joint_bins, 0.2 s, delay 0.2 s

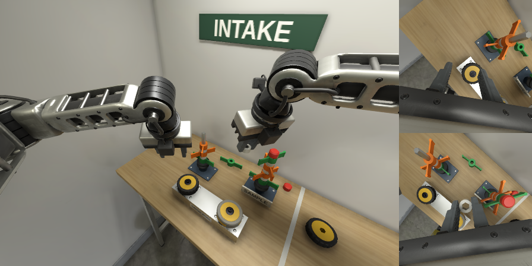R joints 105 22 -97 102 -90 73 49, 454 1 1067, 27 17 -95, 54 -84 0, 23. L joints 78 51 -73 128 -112 101 91, 407 192 1028, 33 11 -94, 32 -95 0, 50. Torso joints 455. Base. Camera 123 26 1342, 76 24 -61, 30 -95 0

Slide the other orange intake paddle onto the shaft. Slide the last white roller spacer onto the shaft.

121 100 131 86 133 127 94 0 126 134 129 133 128 126 127 115 128 128 128 128
